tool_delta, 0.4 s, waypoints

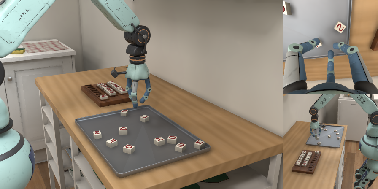R -20 425 1143, -1 100 0, 19 0 98, 32, tips 0 -41 147, 13 8 147, -14 8 147. Base. Camera 1377, 0 33 94, 100 1 0

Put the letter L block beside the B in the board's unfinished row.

R458477523500499557501t500500500i500500500m500500500 B500500500
